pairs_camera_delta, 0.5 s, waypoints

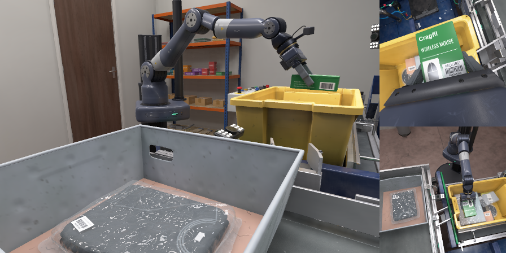R 406 -152 798, 52 85 -13, -55 21 -81, 88. Camera 364, -2 -97 -24

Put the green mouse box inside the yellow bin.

position x=+30 y=+95 z=+48 rotation rx=-0.4 ry=-0.7 rz=-1.5 grip=-10
